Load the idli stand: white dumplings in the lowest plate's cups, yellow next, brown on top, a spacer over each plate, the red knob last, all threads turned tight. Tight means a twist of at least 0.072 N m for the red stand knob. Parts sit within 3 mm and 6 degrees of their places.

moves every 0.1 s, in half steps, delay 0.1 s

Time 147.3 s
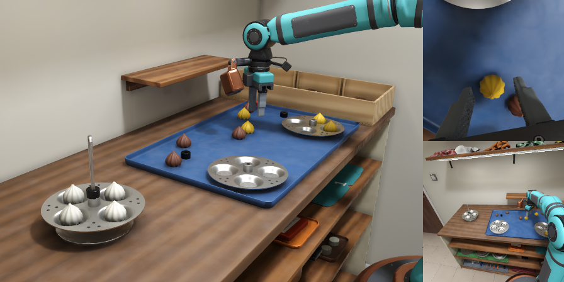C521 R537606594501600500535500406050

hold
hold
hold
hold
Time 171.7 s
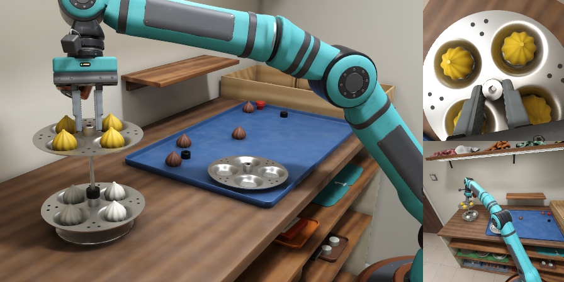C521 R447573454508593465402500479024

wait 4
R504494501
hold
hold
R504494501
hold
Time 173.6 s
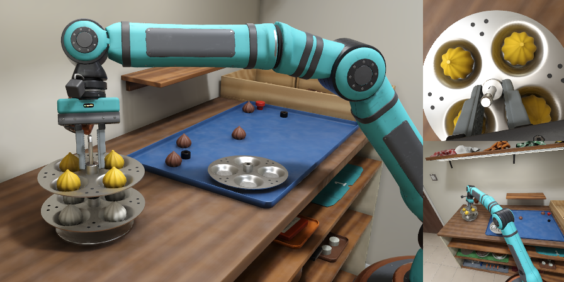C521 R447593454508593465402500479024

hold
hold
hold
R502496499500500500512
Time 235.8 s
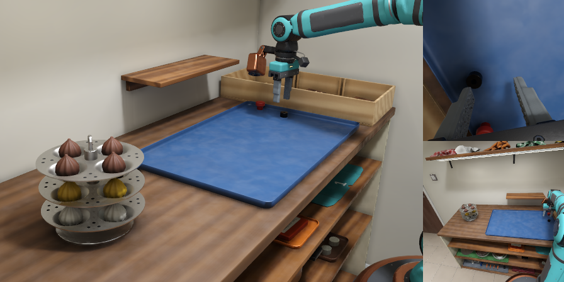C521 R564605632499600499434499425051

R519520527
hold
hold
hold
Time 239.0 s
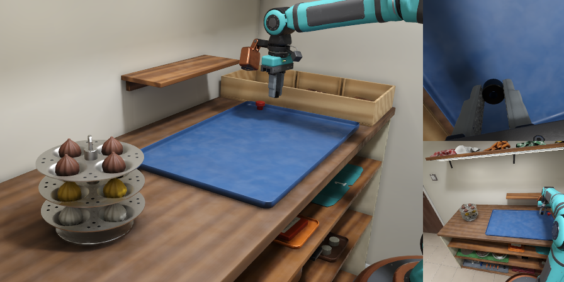C521 R554597617500600501429501429025

R429478391498512501500
R431478391499510502500
R431478391500510500500
R431478391499510502500
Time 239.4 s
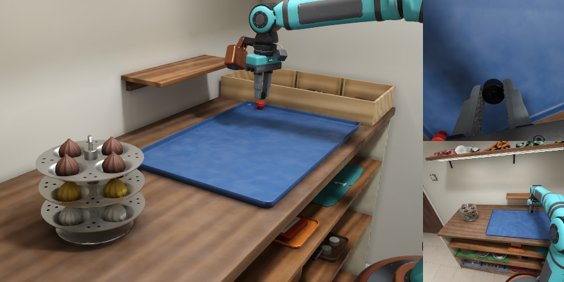C521 R541593597500600501425501434025

R430480393498512501500
R430478393498510501500
R430478393498510499500
R429478391500510500500
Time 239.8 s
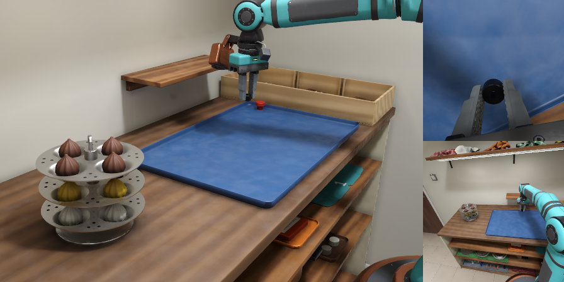C521 R528589577500600500420501440025

R429478391499512502500
R430478393499512502500
R430478393498510501500
R430480393498510499500
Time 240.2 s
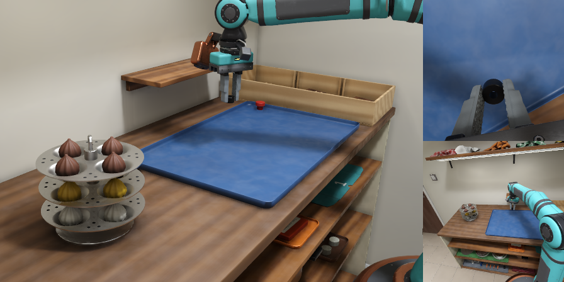C521 R514586556500600501416501446025

R430478393498510499500
R430478393499510502500
R432476394499510502500
R432478394498512501500
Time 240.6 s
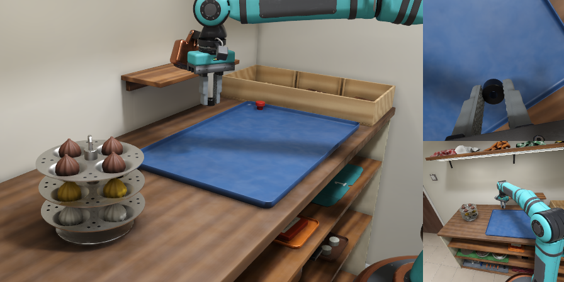C521 R501582536500600501413501451025

R432476394498512501500
R430478393498512499500
R432476394500510500500
R430478393500510500500
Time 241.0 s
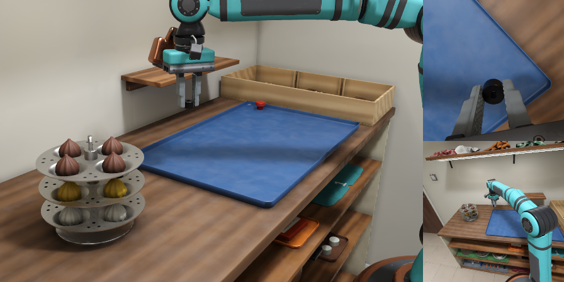C521 R488578516500600500409501458025

R432478394499510502500
R432478394498510501500
R432476394498510501500
R432476394498510499500
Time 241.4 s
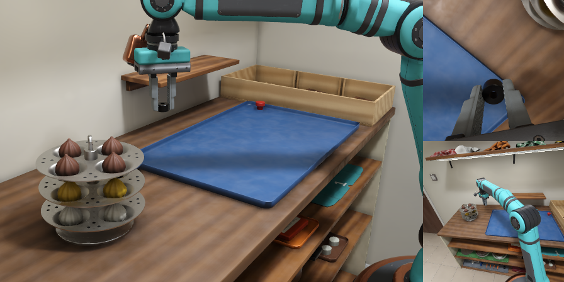C521 R474574496500600500407500464025

R432478394500510500500
R432478394500512500500
R432478394499512502500
R432480394498510501500
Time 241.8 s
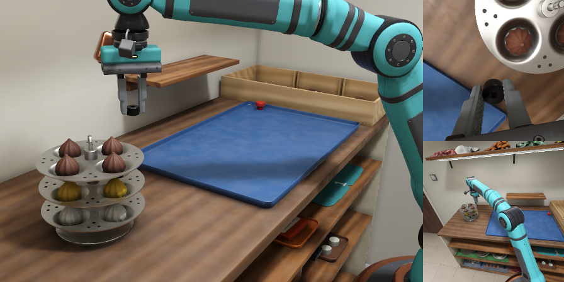C521 R461570476500600501404501471025

R433484396498510499500
R440498409500510500500
R452510425500508500500
R474510456
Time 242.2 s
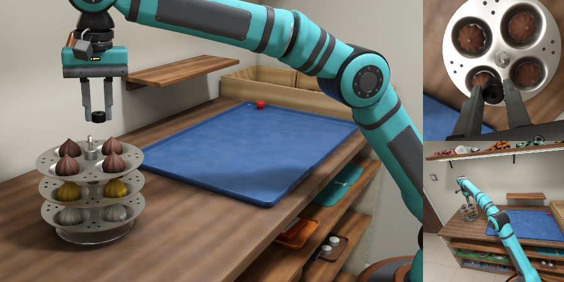C521 R449569458500600501403500477025

hold
hold
hold
hold
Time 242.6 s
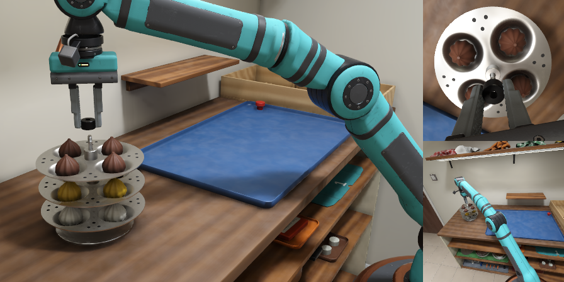C521 R446570454500600500402500478025

hold
R504498501
hold
hold
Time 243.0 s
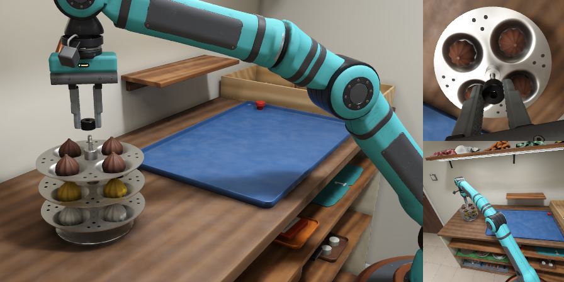C521 R446570454500600500402500478025

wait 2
R504502501
R504506499
R504508499
R504510499
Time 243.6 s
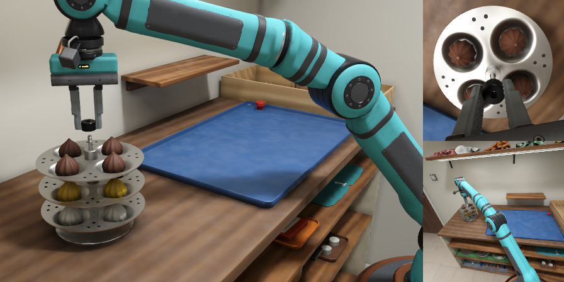C521 R446571454500600500402500478025

R504510501
R504510501
R502510501
R502510501
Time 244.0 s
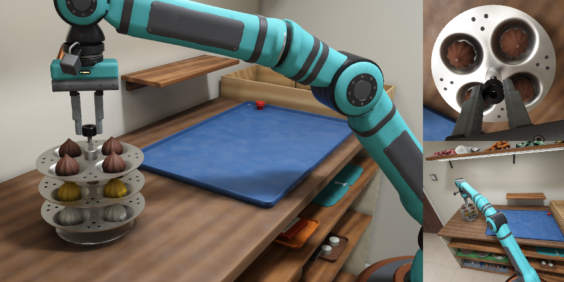C521 R447574454500600500402500478025

R504510501
R504510499
R504508499
R502508499
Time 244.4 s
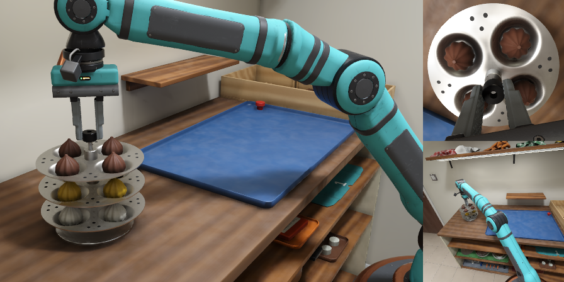C521 R447576454500600500402500478025

R504510501
R504510501
R504510501
R502510501
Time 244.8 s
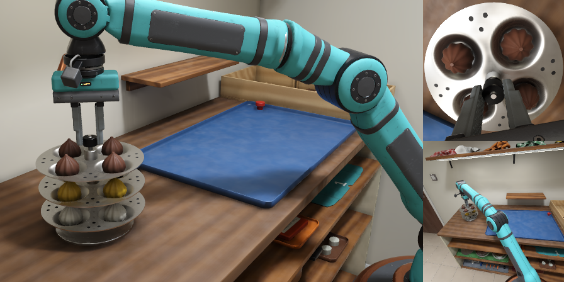C521 R447579454500600500402500478025

R502510501
hold
hold
R502498499500500500525
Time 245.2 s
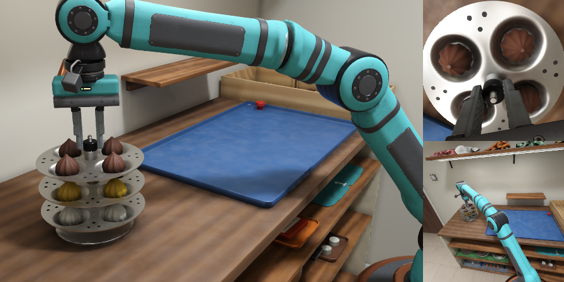C521 R447581454500600500402500478025

hold
hold
hold
hold
R505472504
